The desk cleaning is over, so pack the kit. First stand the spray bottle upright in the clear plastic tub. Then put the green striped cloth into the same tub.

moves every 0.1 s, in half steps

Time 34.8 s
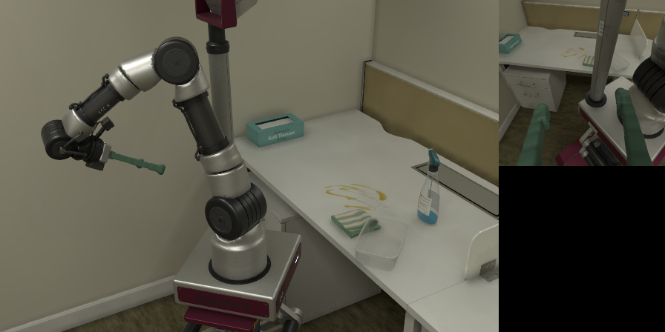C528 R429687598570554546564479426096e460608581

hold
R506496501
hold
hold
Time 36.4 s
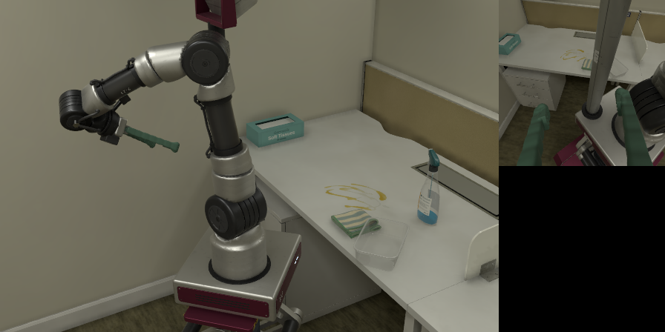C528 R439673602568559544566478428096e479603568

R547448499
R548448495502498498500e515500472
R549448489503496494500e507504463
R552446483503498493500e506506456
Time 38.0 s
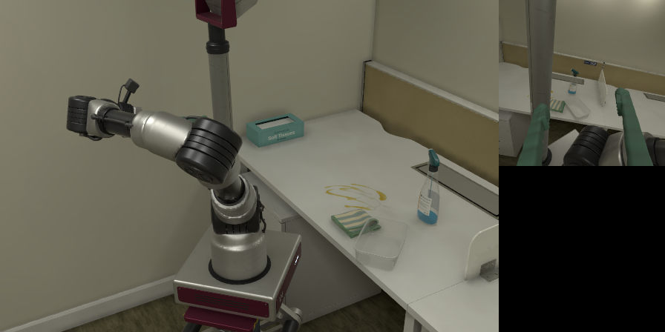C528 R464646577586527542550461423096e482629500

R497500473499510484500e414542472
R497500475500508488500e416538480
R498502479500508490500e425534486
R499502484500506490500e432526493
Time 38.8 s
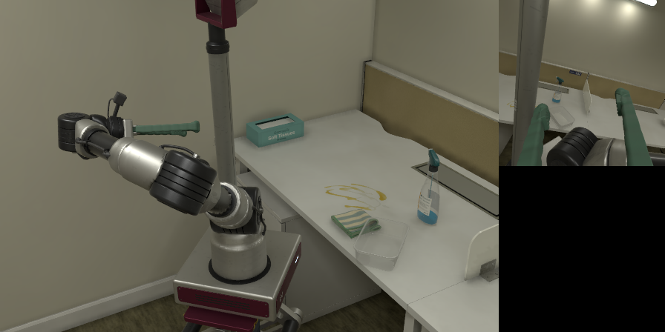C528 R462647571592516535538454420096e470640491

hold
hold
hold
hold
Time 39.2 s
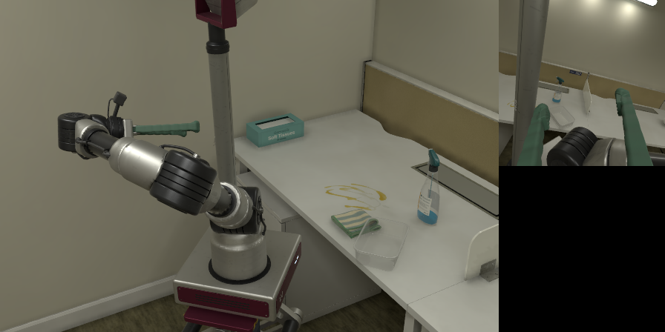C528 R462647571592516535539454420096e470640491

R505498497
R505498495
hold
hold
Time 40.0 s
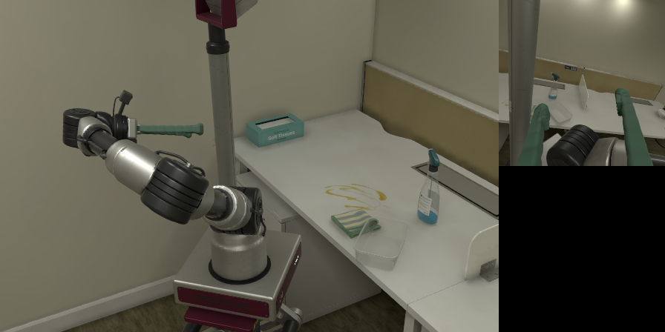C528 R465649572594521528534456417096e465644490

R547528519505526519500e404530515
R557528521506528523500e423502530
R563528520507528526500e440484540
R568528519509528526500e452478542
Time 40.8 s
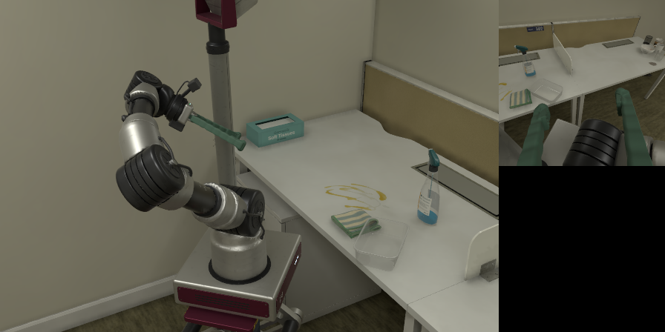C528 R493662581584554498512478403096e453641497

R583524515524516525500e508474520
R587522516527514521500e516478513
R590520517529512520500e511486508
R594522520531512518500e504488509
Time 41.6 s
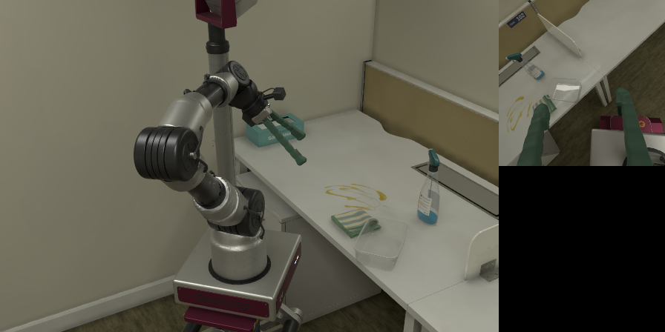C528 R533673591567574507493516402096e462631503

R603526546505510497500e507438581
R599530549499508494500e513434594
R598532551496506491500e519434605
R598534551492502490500e528438611
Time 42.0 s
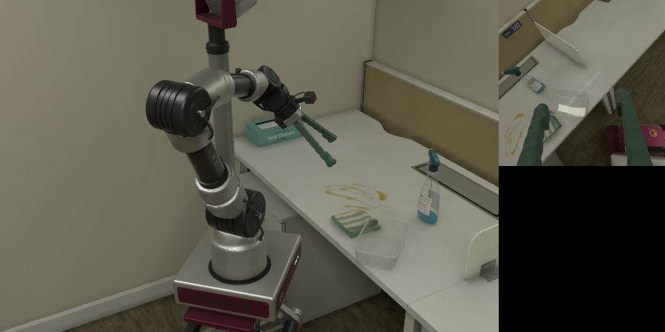C528 R551679599569572502487515402096e467615524

R597538549490498490500e534448612
R597540545488494490500e534458610
R598542543488490490500e544468604
R598544543489488492500
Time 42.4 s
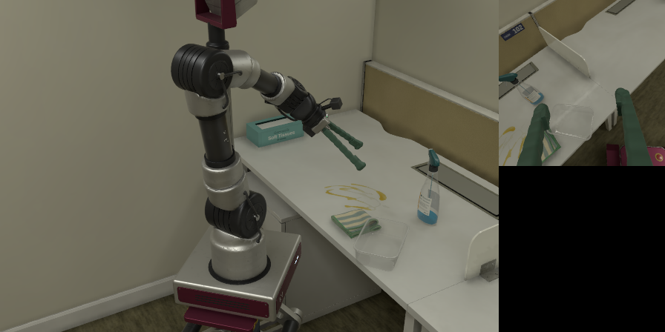C528 R575690609574567497491506401096e478605550

R599546539489486494500
R597550534487482494500
R595554536487480495500
R593556538486478499500
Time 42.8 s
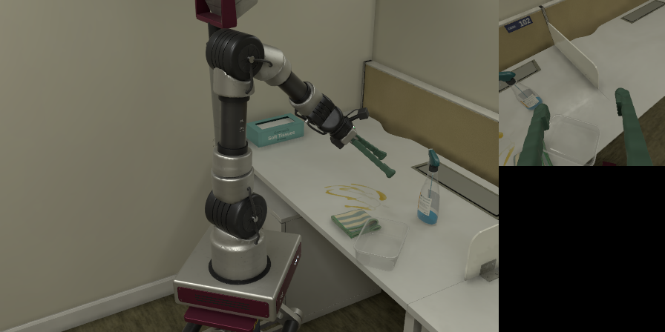C528 R595701615575566499502496400096e495603571

R591558537486476501500
R589560545487476502500
R586560553489476502500
R578558561491476502500
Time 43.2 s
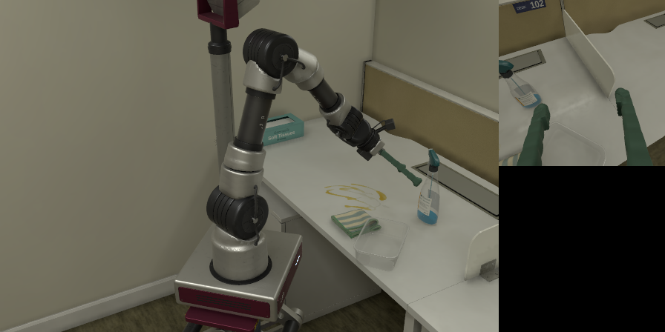C528 R614715624573568504518487403096e514608587

R570556570491478502500
R559556578493478503500
R545558586498478502500
R528556591504478501500
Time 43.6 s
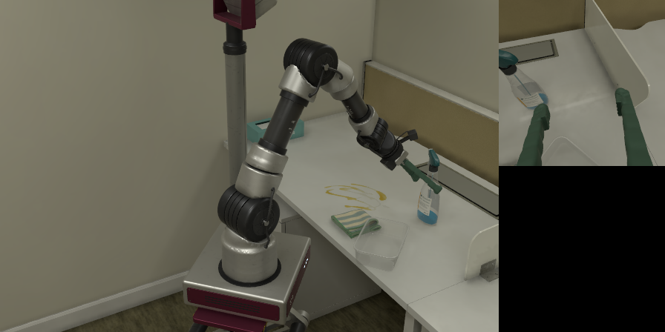C528 R632731637569572512533485407096e529616598

R506552597506478499500
R490552608513478498500
R501560602519482495500
R504562598525488488500
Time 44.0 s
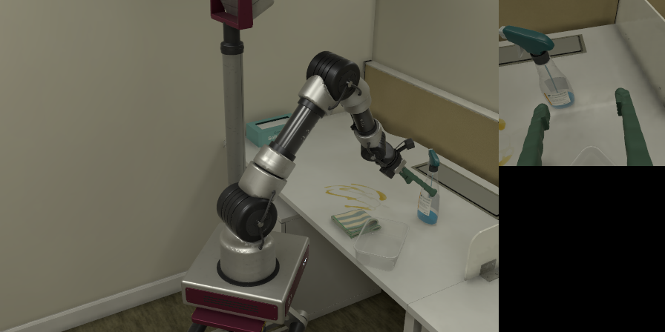C528 R632744657568568527544493410096e545627601

R497550593526496482500e595582503
R485536581524500480500e570574517
R474518562517500483500
R482508533510500490500
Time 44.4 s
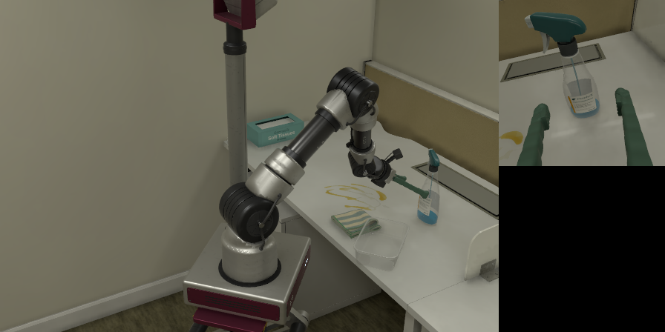C528 R630751670574557535543500410096e557639605

hold
hold
hold
hold
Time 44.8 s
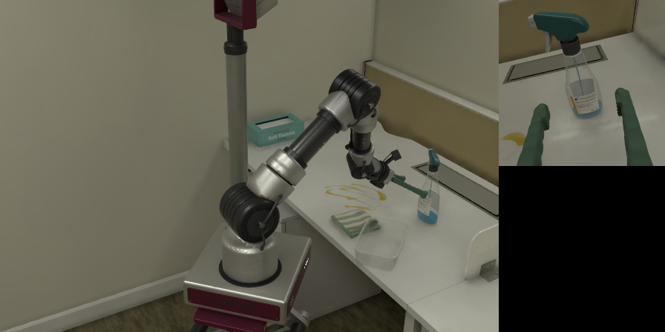C528 R630752671575555536543501410096e558640606

hold
R495498503
R493500505
hold
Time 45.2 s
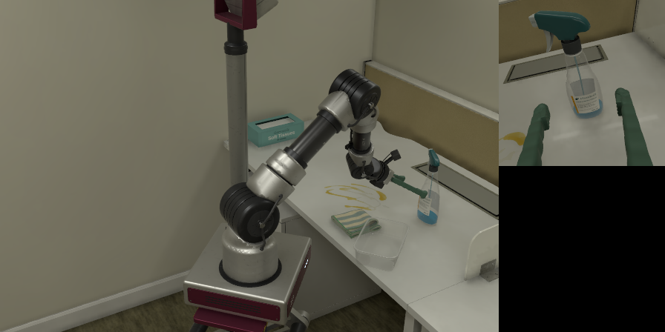C528 R630752671575555536543501410096e558640606

hold
hold
R511508508
R528518515
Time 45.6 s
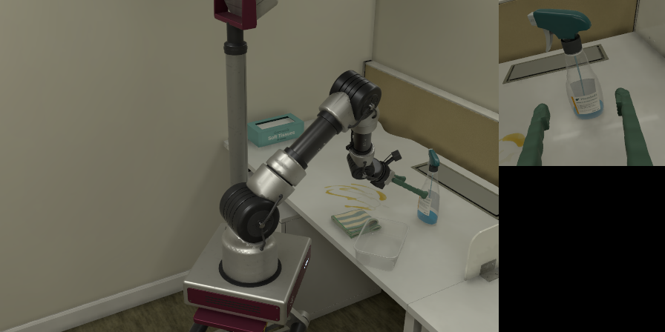C528 R632753672575555536543501410096e559642607

R543530522498498500500
R552536524
R554538526
R550536526500500498500
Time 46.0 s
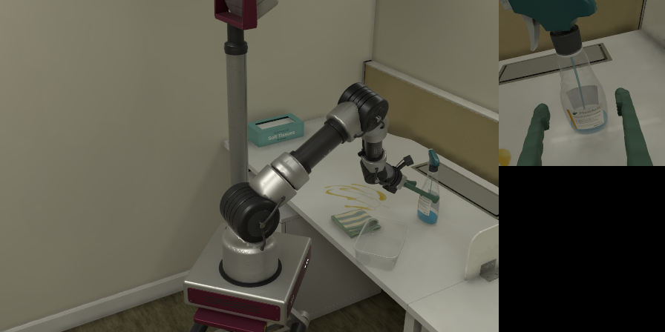C528 R643761677575555536544500410096e565651610

R539528521
R528520515
R513508508
hold
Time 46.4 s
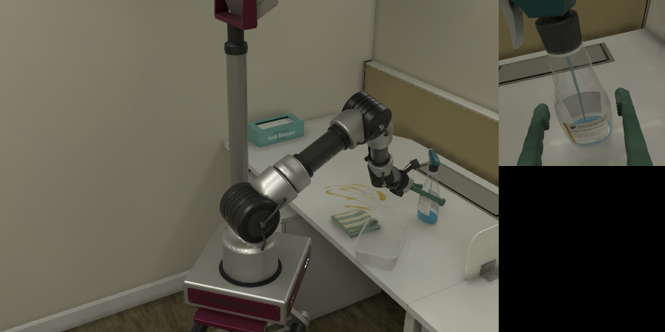C528 R649765680576555536544499410096e568658612

hold
R498498500500500500460
R498498500500500500460
R498498502500500500460
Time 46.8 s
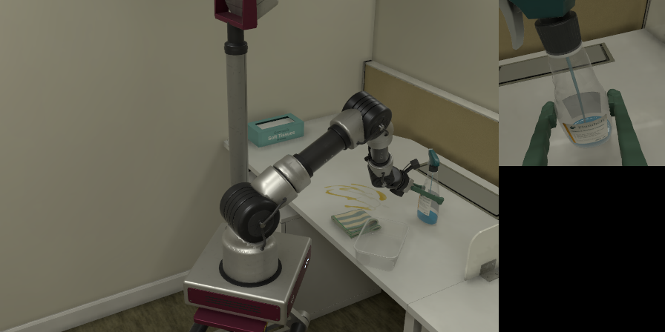C528 R649765680575555536544499410072e568658612

R498498502500500500460
R498498502500500500490
R498498502500500500490
R498498502500500500490
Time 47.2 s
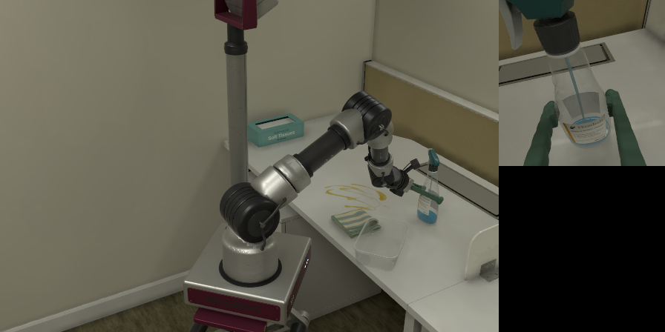C528 R649765680575555536544499410069e568658612

R498498502500500500490
hold
hold
hold
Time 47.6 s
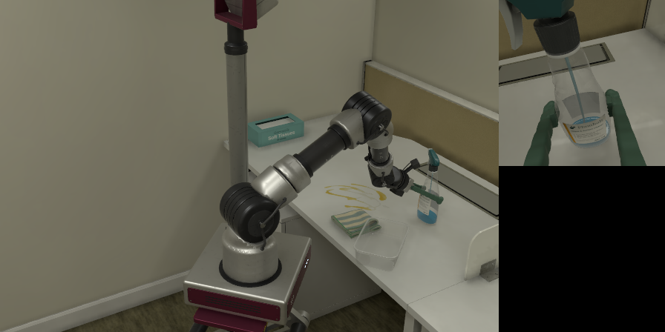C528 R649765680575555536544499410069e568658612

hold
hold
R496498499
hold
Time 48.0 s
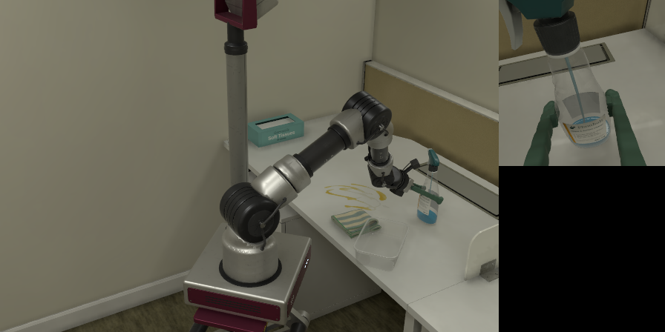C528 R648765680575555536544499410069e568658612

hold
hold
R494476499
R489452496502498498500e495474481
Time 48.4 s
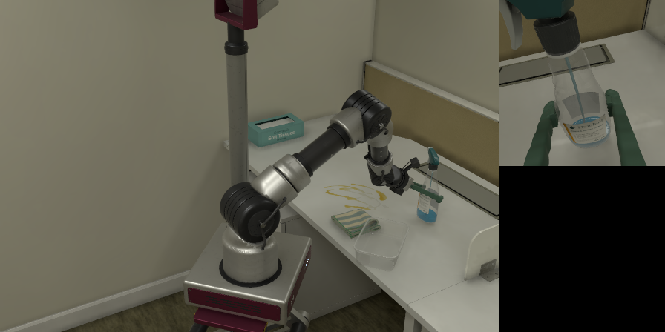C528 R648762680575554537544500410070e567657611

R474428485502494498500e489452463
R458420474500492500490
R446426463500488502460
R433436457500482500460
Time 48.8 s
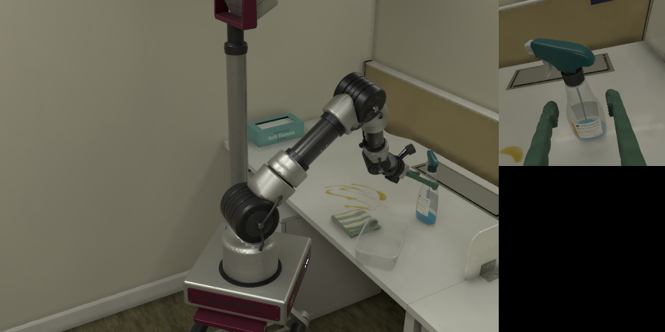C528 R639746673572554543551500414070e561642603

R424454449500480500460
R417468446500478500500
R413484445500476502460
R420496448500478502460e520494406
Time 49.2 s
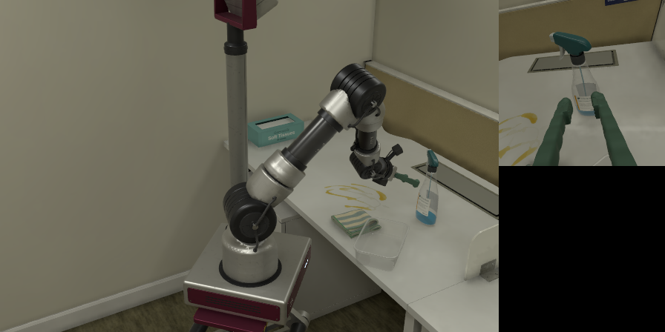C528 R624740662566554552562500422028e556630586

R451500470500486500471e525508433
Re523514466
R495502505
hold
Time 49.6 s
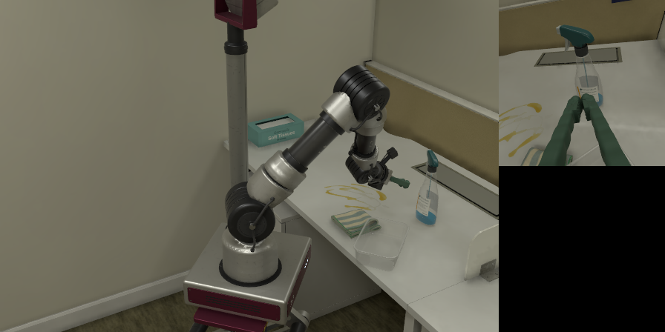C528 R618740659563554556567500425000e557629579

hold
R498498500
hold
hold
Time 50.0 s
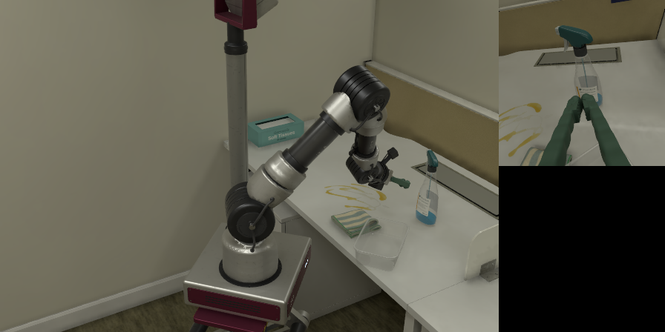C528 R618740658563554556567500425000e557629579

hold
hold
R508510514500506500540
R520522524500512500540
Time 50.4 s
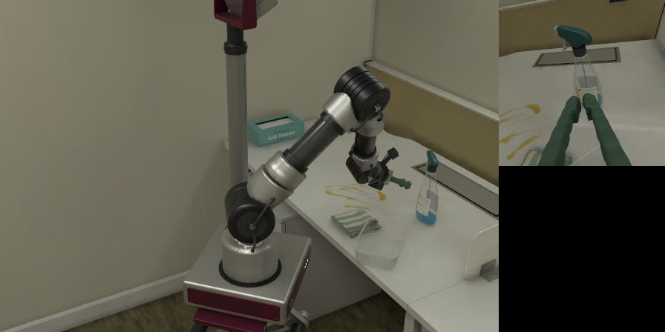C528 R619742660564554555565500424014e558630580

R527528529500516500540
R529528528500516500540
R527528527498516500540
R529528530498516500538
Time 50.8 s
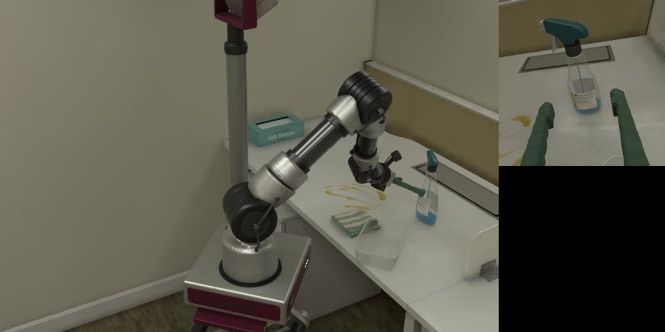C528 R626747665569554547557500418083e562637591

R529528530500516500500
R532530526500514500500
R538532527500510500500
R545536531500508498500
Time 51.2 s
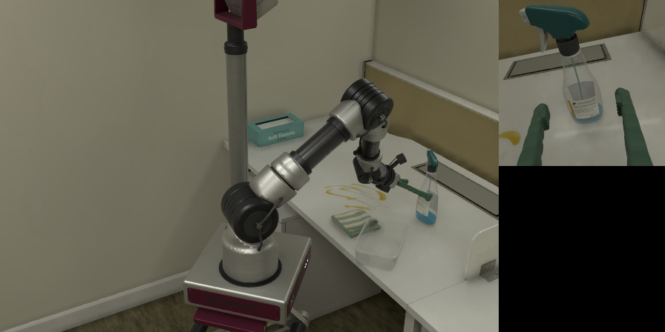C528 R635755672574555540548500412096e565645600

R551538534e534564523
R555540533e535568519
R546534527
R535526521
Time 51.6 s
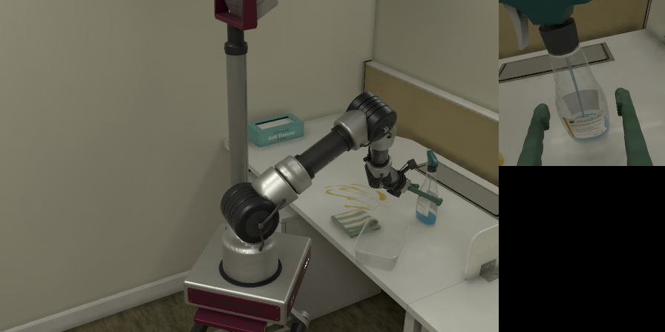C528 R646764678575554539546500411096e570656606

R516512513
hold
hold
R498498500500500500460
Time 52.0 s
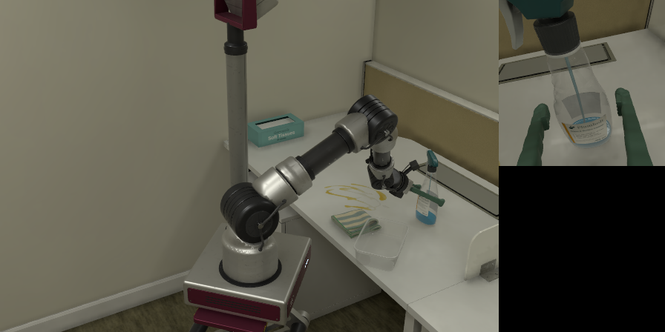C528 R647765679575554539546500411096e571659607

R498498502500500500460
R498498502500500500460
R498498502500500500460
R498498500500500500490
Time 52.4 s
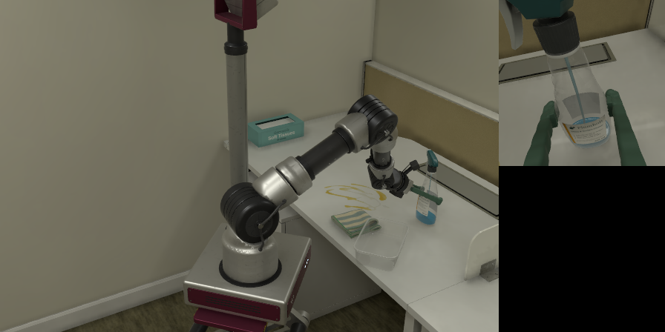C528 R647765679574554539546500411069e571659607

R498498500500500500490
R498498502500500500490
R498498502500500500490
hold
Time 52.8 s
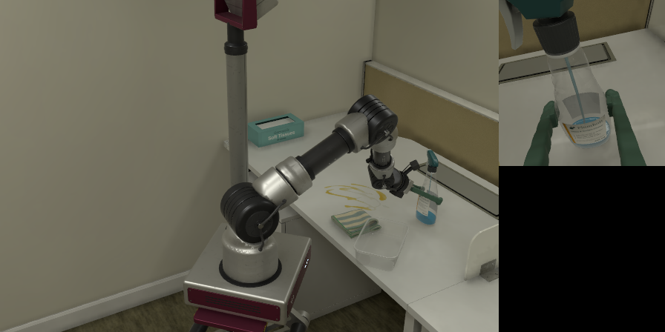C528 R647765679574554539546500411069e571659607

hold
hold
R494476499
R491452496500498500500
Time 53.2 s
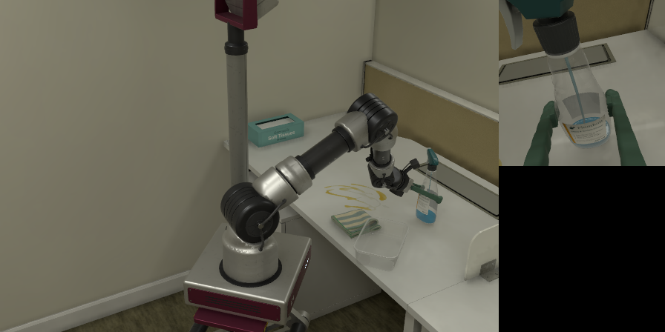C528 R647762678574554539547500411069e570657606

R476430485500494500500
R460422474500492500500
R446424463500488500500
R434434459500484500500e481442429
